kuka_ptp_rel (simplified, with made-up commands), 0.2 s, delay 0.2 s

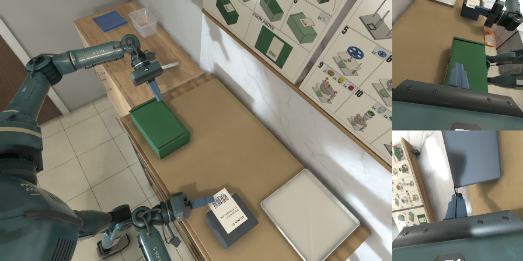R joints 60 22 -97 114 -28 -101 4, 501 -54 86, 99 -12 -7, -7 -1 -100, 0. L joints 64 73 -58 81 -48 80 -75, 483 351 142, 16 -77 -61, -98 -20 0, 0. Torso joints 358. Base. Camera 365 -211 815, 23 47 -85, 91 -41 2

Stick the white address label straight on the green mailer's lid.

R: PTP_REL {A1 2.11, A2 -0.84, A3 2.35, A4 2.67, A5 2.38, A6 -0.31, A7 -3.47}
R: GRIP(0.0)
L: PTP_REL {A1 0.01, A2 -0.04, A3 -0.01, A4 -0.05, A5 -0.02, A6 0.01, A7 0.00}
